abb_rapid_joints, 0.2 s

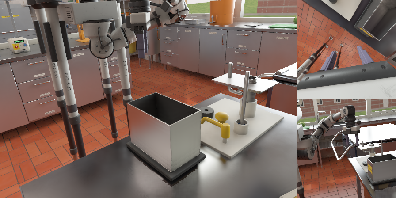R joints -69 107 58 124 57 105 66, 567 9 1180, 1 -1 -100, 76 -64 1, 66. Torso joints 687. Camera 1186 -376 1330, -77 49 -40, 56 83 -7
MoveAbsJ [-69.1,106.8,57.8,123.7,57.2,104.6,66.1], vmax, fine, tool0;
g_MoveTo 65.7;
Set_torso [687.4];

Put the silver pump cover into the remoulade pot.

MoveAbsJ [-73.3,108.5,62.5,118.6,60.4,102.9,69.7], vmax, fine, tool0;
